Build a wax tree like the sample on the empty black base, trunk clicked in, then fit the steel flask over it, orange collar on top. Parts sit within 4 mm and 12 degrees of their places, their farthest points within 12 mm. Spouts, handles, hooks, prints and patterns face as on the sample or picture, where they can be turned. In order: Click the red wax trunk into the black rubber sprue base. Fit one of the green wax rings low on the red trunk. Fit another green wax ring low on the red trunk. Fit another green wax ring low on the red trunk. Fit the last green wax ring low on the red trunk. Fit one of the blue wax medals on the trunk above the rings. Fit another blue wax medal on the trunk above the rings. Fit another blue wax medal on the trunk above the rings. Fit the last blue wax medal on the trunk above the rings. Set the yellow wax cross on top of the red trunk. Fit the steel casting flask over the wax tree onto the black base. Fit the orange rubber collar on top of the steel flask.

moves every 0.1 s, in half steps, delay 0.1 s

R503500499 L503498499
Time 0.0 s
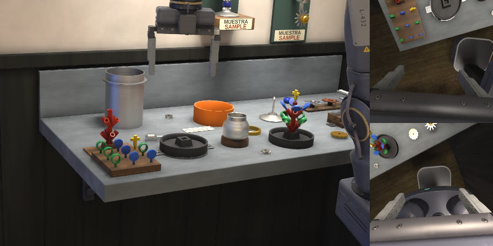C517 R634544600500600500599500513110e704493565 L502566551500600500599500513110e573494520

B502503505
B506512518
B512525535
B517536550
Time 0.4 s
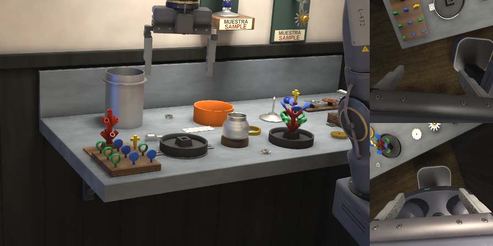C517 R629544600500600500599500516110e701493567 L499565547500600500599500517110e571494519

B520542559
B521546565
B521546566
B519543561
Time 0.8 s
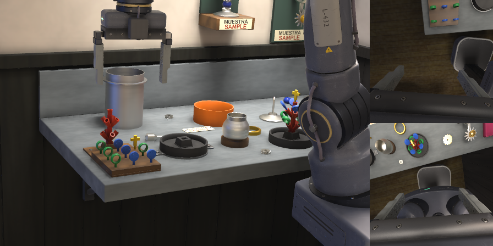C517 R594544601500600500594500534110e674493580 L476566525500600500594500534110e554494511

B516535549
B512525535
B507513519
hold
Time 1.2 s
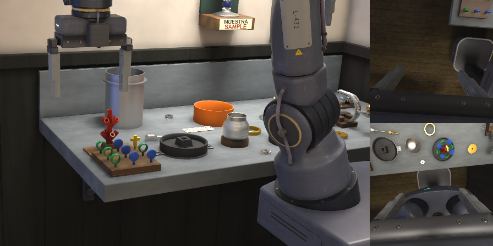C517 R569544597501600500589499547110e649492588 L463566505501600500588499547110e541494501

R508498501
hold
hold
hold
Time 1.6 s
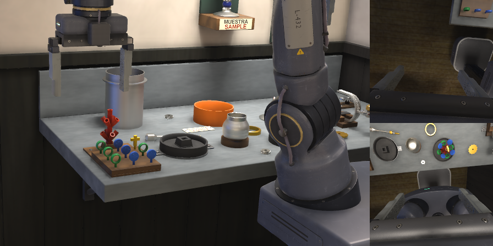C517 R570544597500600500588500547110e647492589 L463566505500600500588500547110e541494501

hold
hold
R522500510 L504504520500504500460
R544500521 L502510543500510500460
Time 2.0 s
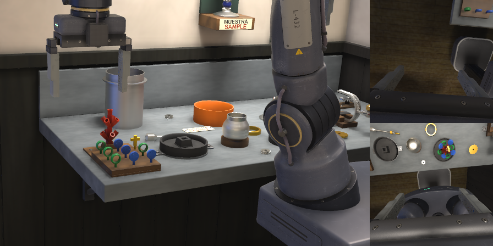C517 R570544597500600500588500547110e647493589 L463566506500600500589500547110e540494501

R569498534 L503514560500522500460
R585498542 L502516564500532500500
R590500545 L503516566500536500460
R590500545 L503516566499538502460
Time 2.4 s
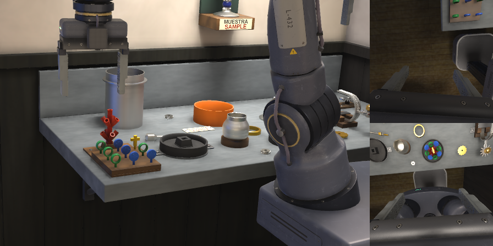C517 R585544605500600500588500547110e659493587 L463570519501600500596499529083e538495502

R579498540 L502516568501538503460
R566498531 L502516568502538501468
R547500522 L500516570500538500500
R531500515 L500518570500538500500
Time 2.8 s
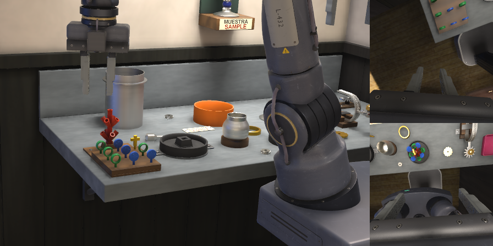C517 R601544613500600500588500547110e671495583 L463573534500600500600500500030e534495506

R516500508 L500518568500538500500
L501516566502538501500
L502516568502538501500
L502518568500538500500
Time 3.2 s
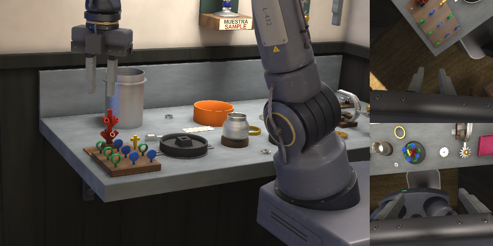C517 R603544615500600500588500547110e673495581 L463577549500600500596500472030e529496512

L501518566500538500500
L501518566500538500500
L503518566502538501500
L502520568502538501500
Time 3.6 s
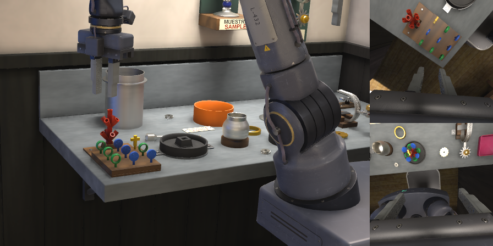C517 R603544615500600500588500547110e673495581 L463582564500600499584499445030e524497521

L500520568502538501500
L502520564500538500500
L502520564500538500500
L502522562500536500500
